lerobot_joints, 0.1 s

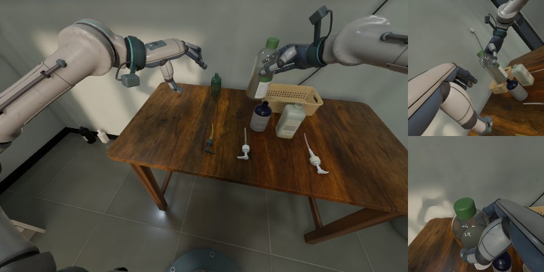R joints 162 39 24 94 -20 -31 55, 636 -154 284, 22 74 -63, 96 -29 -1, 64, tips 16 9 123, 21 89 123, 4 86 124, -12 83 120, -28 83 106. L joints 110 63 101 110 -57 -50 11, 534 70 294, 36 -42 -83, -49 67 -56, 75, tips 15 -3 122, 21 -92 122, 4 -93 123, -12 -93 119, -28 -93 103. Torso joints 589. Camera 129 6 494, 68 5 -73, 7 -100 0
{"right_j1.pos": 161.7, "right_j2.pos": 38.7, "right_j3.pos": 24.3, "right_j4.pos": 93.9, "right_j5.pos": -20.1, "right_j6.pos": -30.7, "right_j7.pos": 55.2, "right_grip.pos": 68, "right_thumb_x.pos": 16.3, "right_thumb_y.pos": 8.9, "right_thumb_z.pos": 123.3, "right_index_x.pos": 20.9, "right_index_y.pos": 88.8, "right_index_z.pos": 122.7, "right_middle_x.pos": 4.2, "right_middle_y.pos": 86.2, "right_middle_z.pos": 123.9, "right_ring_x.pos": -12.3, "right_ring_y.pos": 83.1, "right_ring_z.pos": 120.5, "right_little_x.pos": -27.9, "right_little_y.pos": 83.1, "right_little_z.pos": 106.1, "left_j1.pos": 110.4, "left_j2.pos": 63.3, "left_j3.pos": 100.9, "left_j4.pos": 110.1, "left_j5.pos": -57.4, "left_j6.pos": -49.8, "left_j7.pos": 11.2, "left_grip.pos": 80, "left_thumb_x.pos": 15.3, "left_thumb_y.pos": -2.6, "left_thumb_z.pos": 122.0, "left_index_x.pos": 21.0, "left_index_y.pos": -92.1, "left_index_z.pos": 122.0, "left_middle_x.pos": 4.4, "left_middle_y.pos": -92.8, "left_middle_z.pos": 122.9, "left_ring_x.pos": -12.2, "left_ring_y.pos": -93.0, "left_ring_z.pos": 119.2, "left_little_x.pos": -28.1, "left_little_y.pos": -92.8, "left_little_z.pos": 102.9, "t1.pos": 588.8}

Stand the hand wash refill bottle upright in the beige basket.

{"right_j1.pos": 159.6, "right_j2.pos": 35.5, "right_j3.pos": 21.6, "right_j4.pos": 87.5, "right_j5.pos": -19.1, "right_j6.pos": -31.0, "right_j7.pos": 57.7, "right_grip.pos": 52, "right_thumb_x.pos": 20.4, "right_thumb_y.pos": 55.2, "right_thumb_z.pos": 106.2, "right_index_x.pos": 20.9, "right_index_y.pos": 65.0, "right_index_z.pos": 122.7, "right_middle_x.pos": 4.3, "right_middle_y.pos": 67.6, "right_middle_z.pos": 120.9, "right_ring_x.pos": -11.3, "right_ring_y.pos": 79.8, "right_ring_z.pos": 120.4, "right_little_x.pos": -27.9, "right_little_y.pos": 83.1, "right_little_z.pos": 106.3, "left_j1.pos": 107.6, "left_j2.pos": 73.2, "left_j3.pos": 101.3, "left_j4.pos": 117.1, "left_j5.pos": -60.9, "left_j6.pos": -39.1, "left_j7.pos": 8.5, "left_grip.pos": 81, "left_thumb_x.pos": 15.4, "left_thumb_y.pos": -1.8, "left_thumb_z.pos": 122.1, "left_index_x.pos": 21.1, "left_index_y.pos": -92.2, "left_index_z.pos": 122.0, "left_middle_x.pos": 4.5, "left_middle_y.pos": -92.8, "left_middle_z.pos": 122.9, "left_ring_x.pos": -12.1, "left_ring_y.pos": -93.0, "left_ring_z.pos": 119.1, "left_little_x.pos": -28.4, "left_little_y.pos": -93.2, "left_little_z.pos": 103.3, "t1.pos": 588.9}
